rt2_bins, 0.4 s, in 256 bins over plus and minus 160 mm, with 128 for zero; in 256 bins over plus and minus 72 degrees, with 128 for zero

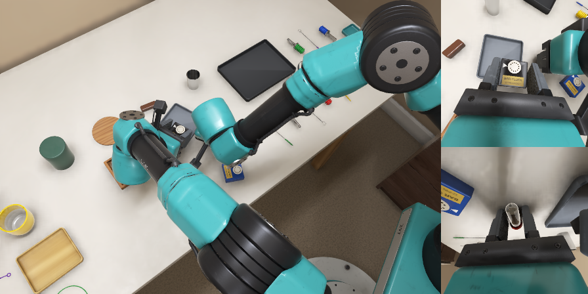R 673 -126 17, 5 -24 -97, 99 17 1, 29. L 764 -73 63, -1 -83 -55, -100 0 2, 50. Camera 481 272 872, 18 -41 -90, -86 -51 5

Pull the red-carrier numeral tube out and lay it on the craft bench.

0 128 128 129 128 128 128 134 129 127 128 128 128 128 147
